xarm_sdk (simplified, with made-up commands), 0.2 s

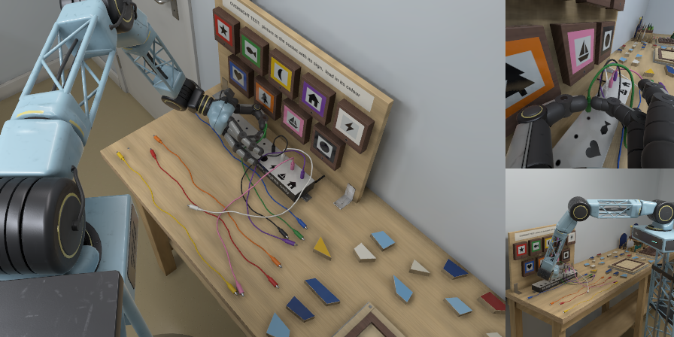R 622 -414 98, -39 -88 -28, -91 41 -3, 4, tips 0 -16 158, 30 93 177, 0 11 161, -30 93 177. Base. Camera -302 -284 1156, 60 -6 -80, -10 -99 0
arm.set_servo_cartesian([622.0, -413.7, 98.5, -173.3, -73.5, -120.7])
arm.set_gripper_position(21)
arm.move_thumb(0.0, -15.9, 158.1)
arm.move_index(30.3, 92.8, 176.9)
arm.move_middle(0.0, 11.1, 160.9)
arm.move_ring(-30.3, 92.9, 176.8)
base.move(0.0, 0.0, 0.0)

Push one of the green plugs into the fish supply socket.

arm.set_servo_cartesian([621.6, -412.8, 90.6, -174.2, -75.0, -119.9])
arm.set_gripper_position(0)
arm.move_thumb(0.0, -5.9, 152.1)
arm.move_index(30.3, 93.1, 176.6)
arm.move_middle(0.0, -3.9, 150.8)
arm.move_ring(-30.3, 93.2, 176.6)
